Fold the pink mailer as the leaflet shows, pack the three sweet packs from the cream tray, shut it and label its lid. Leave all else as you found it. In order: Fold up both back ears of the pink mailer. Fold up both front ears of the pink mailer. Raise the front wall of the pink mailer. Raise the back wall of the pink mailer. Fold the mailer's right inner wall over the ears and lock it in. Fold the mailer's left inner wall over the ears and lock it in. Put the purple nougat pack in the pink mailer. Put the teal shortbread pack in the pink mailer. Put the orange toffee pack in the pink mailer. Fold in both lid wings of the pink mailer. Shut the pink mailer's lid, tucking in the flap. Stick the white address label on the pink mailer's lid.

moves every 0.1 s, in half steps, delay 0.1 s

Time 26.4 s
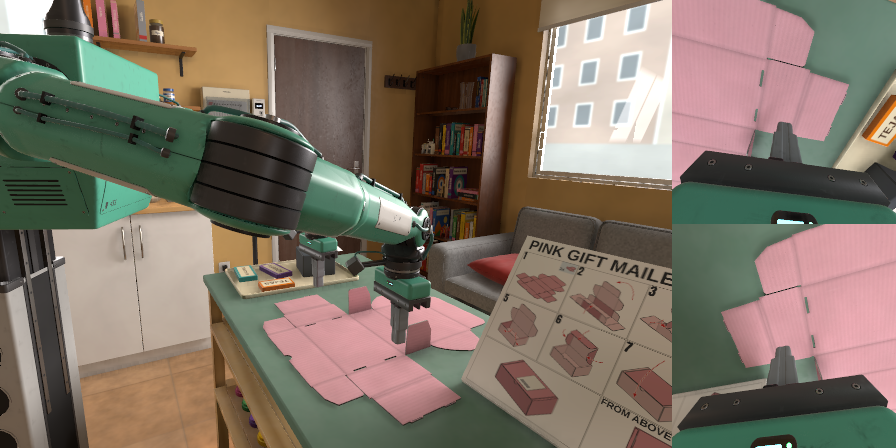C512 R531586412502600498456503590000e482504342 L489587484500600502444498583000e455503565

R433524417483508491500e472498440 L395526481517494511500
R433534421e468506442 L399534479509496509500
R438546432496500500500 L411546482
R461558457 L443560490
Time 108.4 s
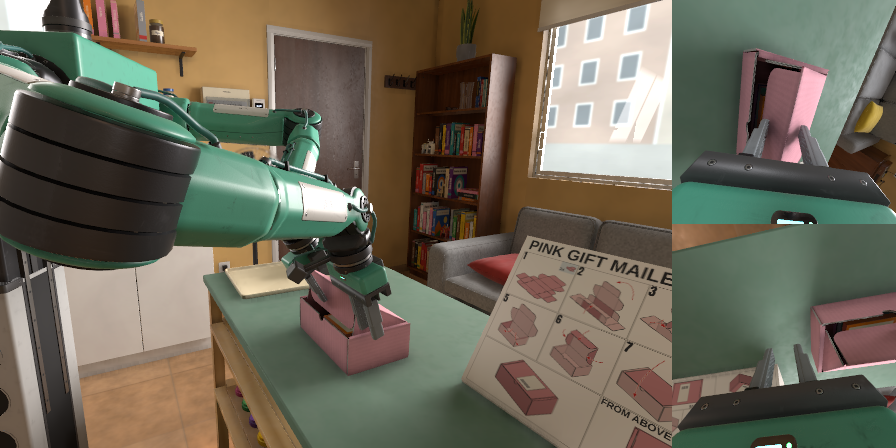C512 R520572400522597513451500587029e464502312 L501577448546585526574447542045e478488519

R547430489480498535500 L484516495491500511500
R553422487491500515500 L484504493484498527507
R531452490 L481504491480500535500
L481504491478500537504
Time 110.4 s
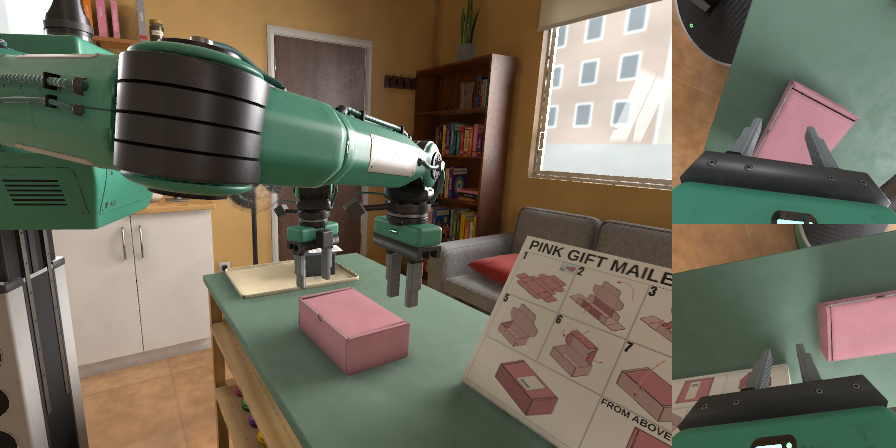C512 R530558397500600501450499587036e475493324 L489572455500600500564500577064e471492541

L463476572500418500500e461494570
L463478572500418500497e457494569
L463480572500418502500e453492569
L461478572500418502500e450496565
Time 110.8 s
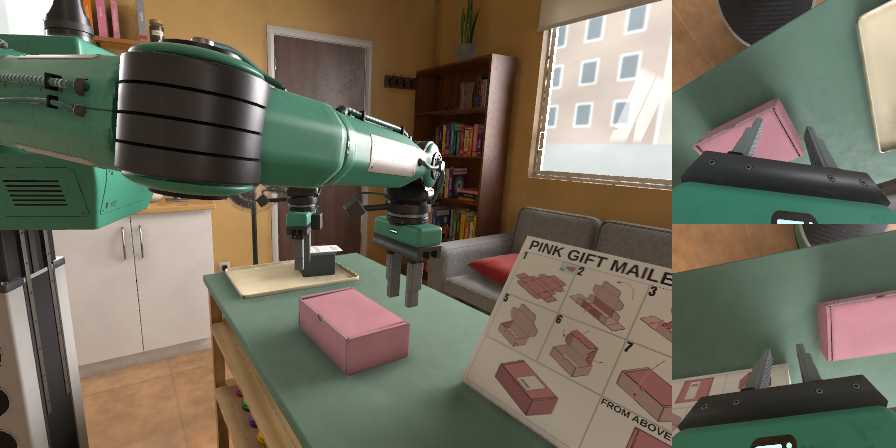C512 R530558397500600501450500587036e475493324 L482567470500600499507500600061e463490557

L461478572502418500500e446496567
L466480566500426500500e446496557
L479488539500456500500
R498498500
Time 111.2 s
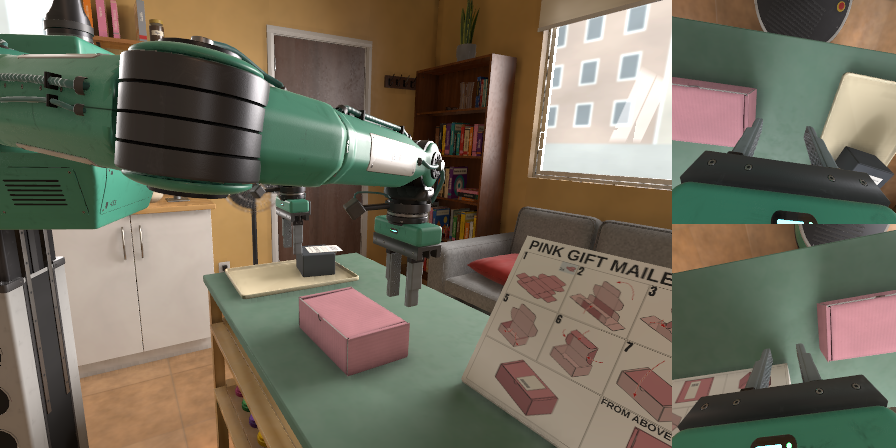C512 R530558397500600501450500587036e475493324 L475563485500600499452501588061e450489572

hold
hold
hold
hold
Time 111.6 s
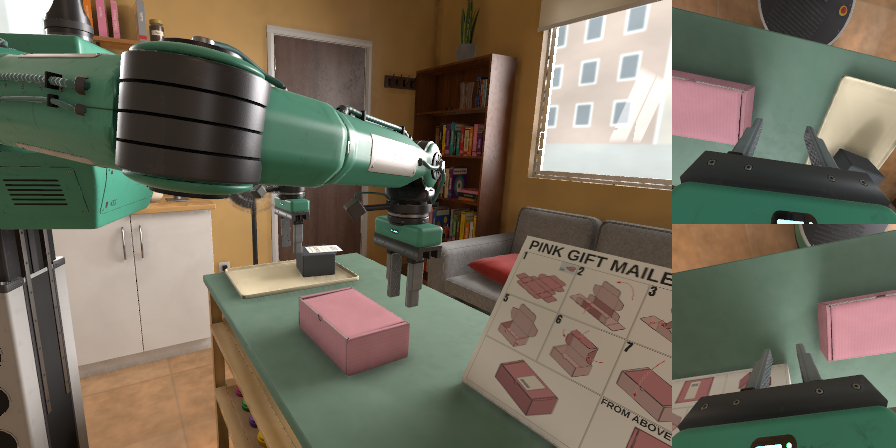C512 R530558397500600501450500587036e475493324 L475563485500600500450500587061e449489573

hold
R498498502
hold
hold
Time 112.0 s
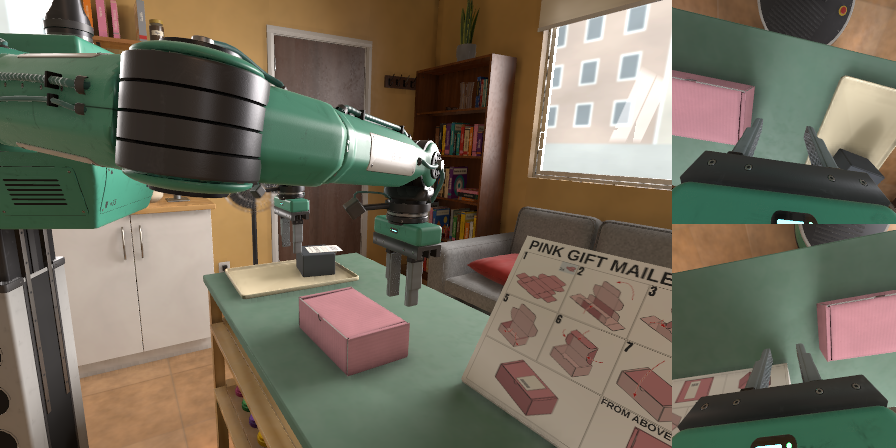C512 R530558397500600501450500587036e475492324 L474563485500600500450500587061e449489573

L501498508500496500497
L517494549502478502500
L534492592504456502500
L544492617506446504500
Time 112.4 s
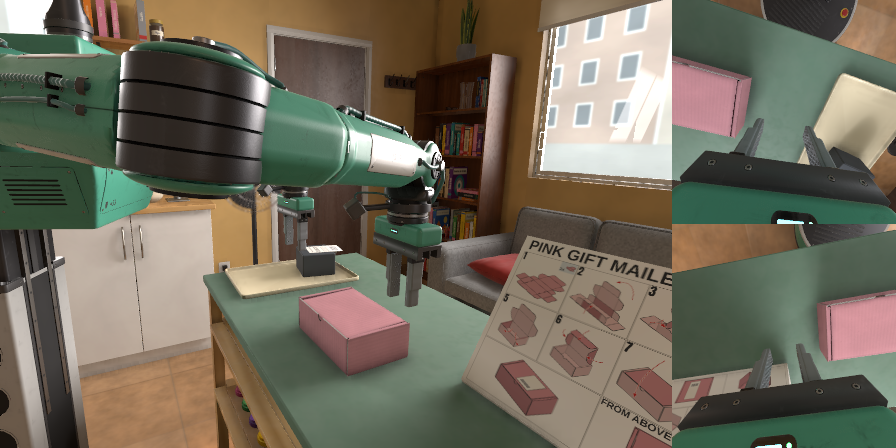C512 R530558397500600501450499587036e475493324 L478562492499600501440499580058e446488576

L546490625507444509500e449488537
L546490625511444515500e464484526
L548494621513442519496e481492513
L548500621512442525500e498496502
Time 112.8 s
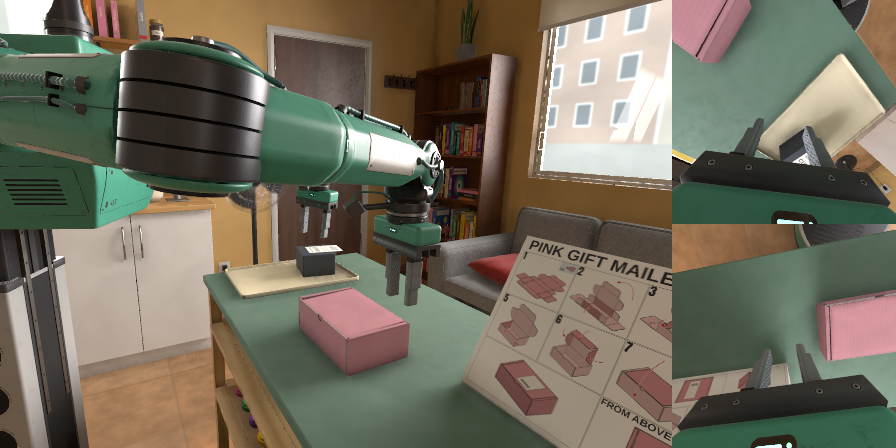C512 R530558398500600501450500587036e475493324 L488561520489599505413488548058e434486585

L546504623510444531500
L546510623508444537500
L544514617505446540497
L538514599502454538500
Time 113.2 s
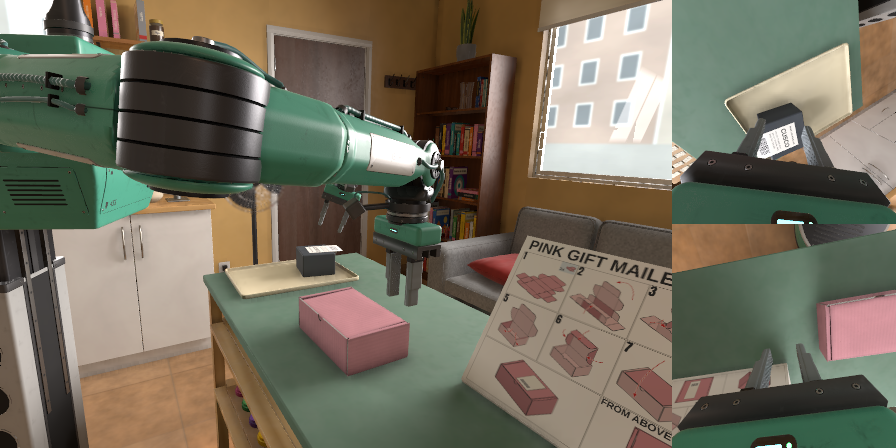C512 R530558398500600501450500587036e475493324 L499562547462593501408462506051e436486584

L531512580500462534500
L527512572498468532500
L524532564498476524500
L521560551499486516500
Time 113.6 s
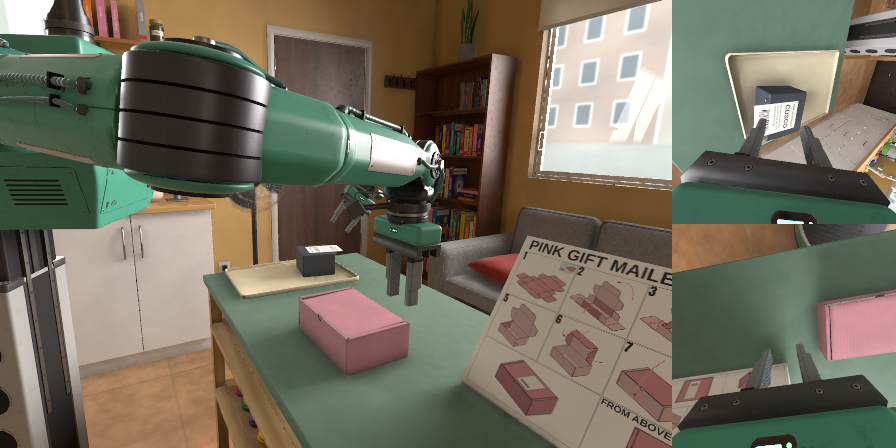C512 R530558398500600501450500587036e475493324 L507566566441580485422440481051e447493575

L512554531499494508500
L503524508
hold
hold
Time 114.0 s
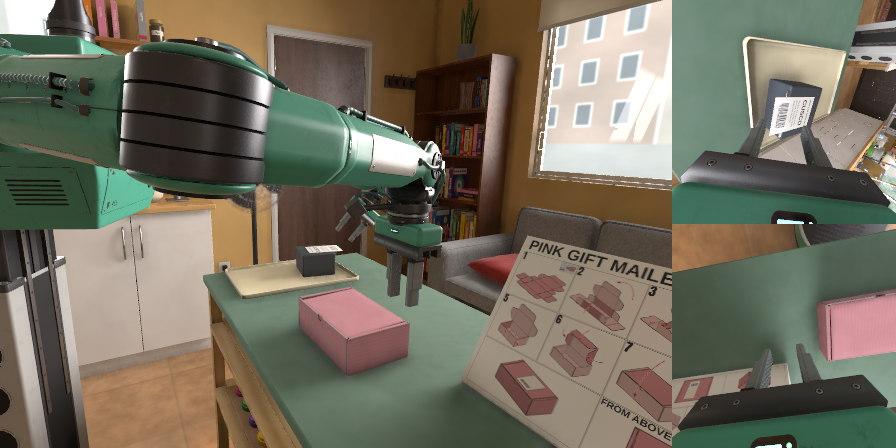C512 R530558398500600501450500587036e475493324 L509575572438576481427435478051e456502564

hold
hold
hold
L496498494
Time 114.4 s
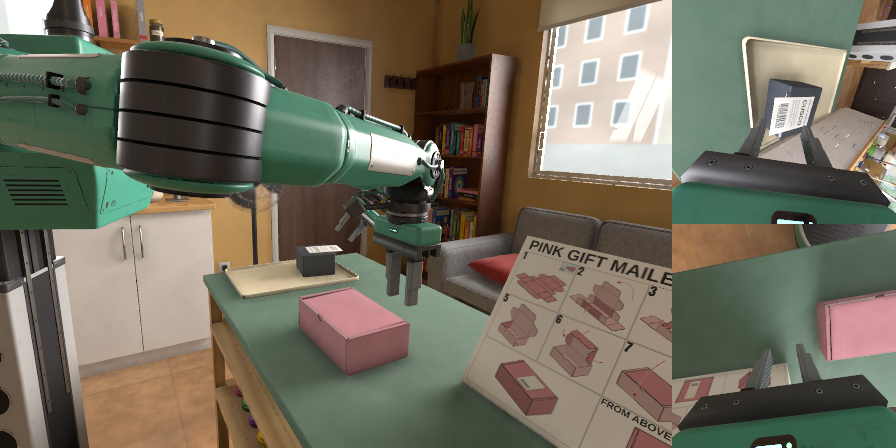C512 R530558398500600501450500587036e475493324 L509575572438576482427436478051e456502564

hold
hold
L496498498
hold
L492504497
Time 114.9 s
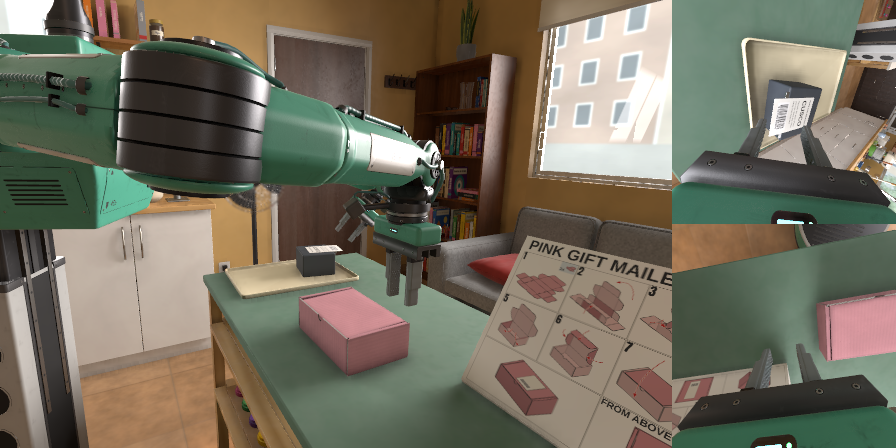C512 R530558398500600501450500587036e475493324 L509575571438576482427436478051e456502564

L480518499e498504502
L470532500500500498500
L466536496
L470530492
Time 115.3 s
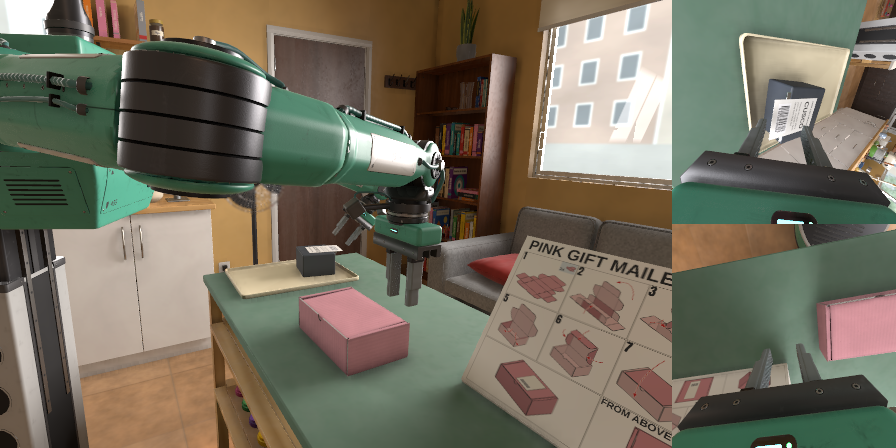C512 R530558397500600501450500587036e475492324 L506579571439577482426436478051e453502567

L484514493
L494502498
hold
L498496498500500500495
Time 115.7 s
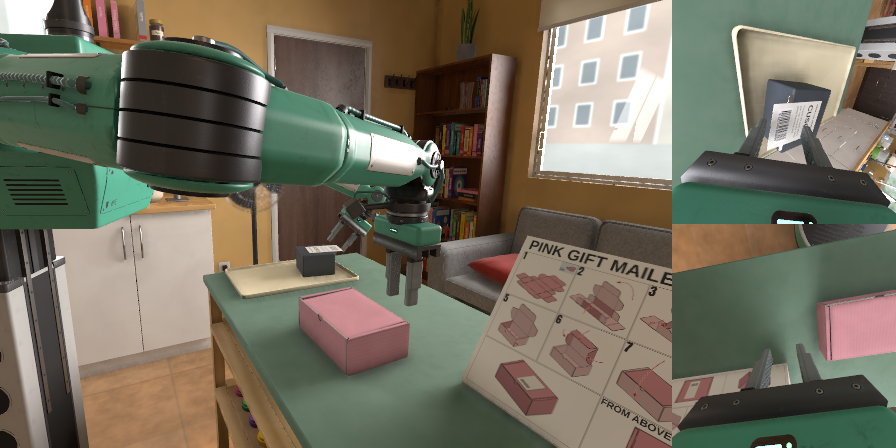C512 R530558398500600501450500587036e475493324 L502584570439577482426436478051e450504569

hold
L496498498500500500495
L496498498
L496498498500500500495
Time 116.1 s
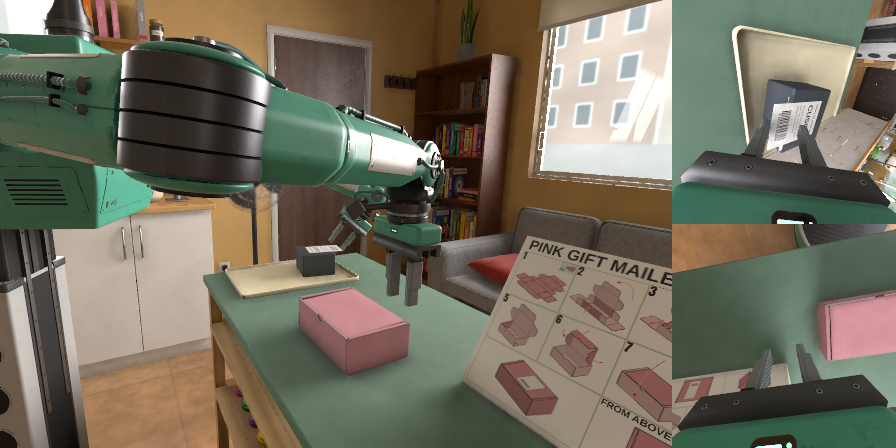C512 R530558398500600501450500587036e475493324 L502584570439577482426436478041e450504569

hold
L498496500500500500495
L498496500
L496498498500500500495
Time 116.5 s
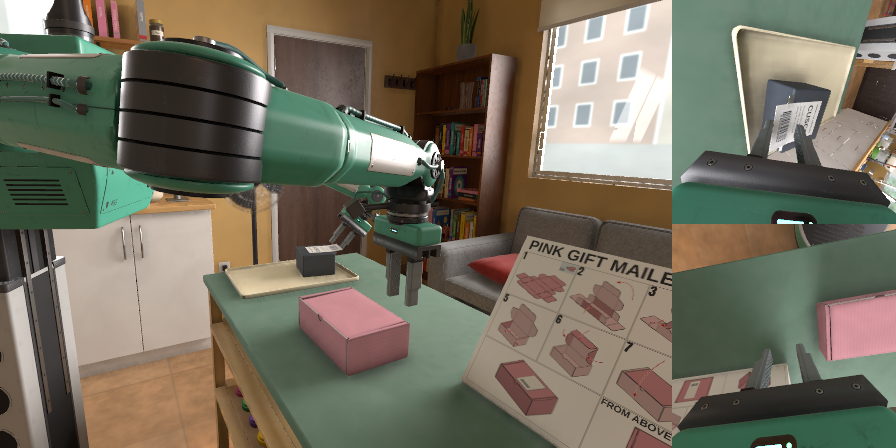C512 R530558398500600501450500587036e475493324 L503583570439577482426436478031e450504569

hold
L494498498500500500495
hold
L494498498500500500495
